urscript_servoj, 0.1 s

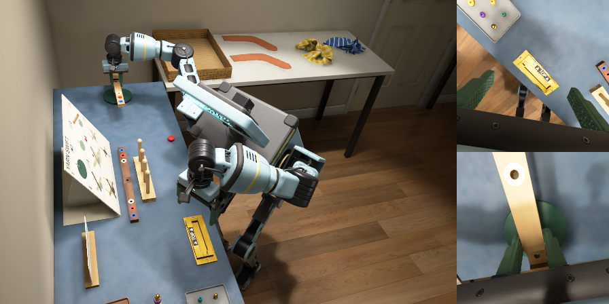R joints 102 134 -67 86 107 -95 -100, 105 -743 95, -1 0 -100, 83 -56 -1, 30. L joints 164 19 -95 67 120 -110 51, 556 131 265, 0 0 -100, 0 -100 0, 110. Torso joints 227. Base. Camera 1160 573 1147, -65 -39 -65, -60 79 12
servoj([1.7742, 2.3466, -1.1696, 1.4952, 1.8708, -1.6618, -1.7523]) # right
rq_move(186) # right
servoj([2.8683, 0.3392, -1.6598, 1.1615, 2.0894, -1.9178, 0.8884]) # left
rq_move(0) # left
set_torso([0.227])
set_base([0.000, 0.000, 0.0000])

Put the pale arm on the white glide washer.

servoj([1.7878, 2.3502, -1.1964, 1.5118, 1.8639, -1.6437, -1.7483]) # right
rq_move(254) # right
servoj([2.8684, 0.3399, -1.6598, 1.1624, 2.0893, -1.9176, 0.8886]) # left
